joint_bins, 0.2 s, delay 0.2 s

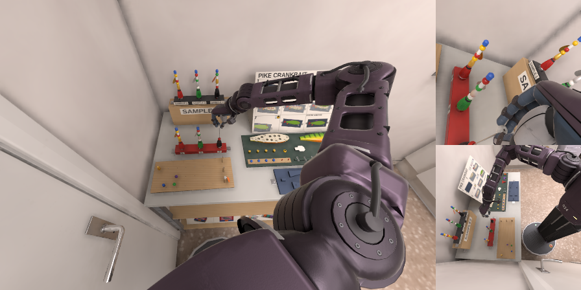R joints 98 72 -123 104 71 -29 23, 488 -305 178, 0 0 -100, 94 35 0, 7, tips 13 29 104, 20 49 105, 6 48 105, -8 34 52, -18 33 47. Torso joints 808. Base. Head -34 54. Camera 111 -44 669, 49 -33 -81, -56 -83 0

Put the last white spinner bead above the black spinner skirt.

121 126 128 126 121 133 134 0 128 128 128 128 128 128 128 128 128 128 128 128 128 128 128 128 128 128 128 128 128
